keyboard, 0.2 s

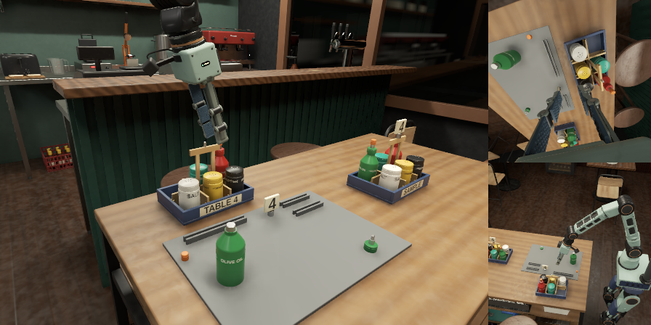R -62 184 641, 23 96 18, -59 -1 81, 41. Base. Camera 416, 1 37 93, 100 -2 0

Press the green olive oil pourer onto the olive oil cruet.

> d42 f13 s14 e2
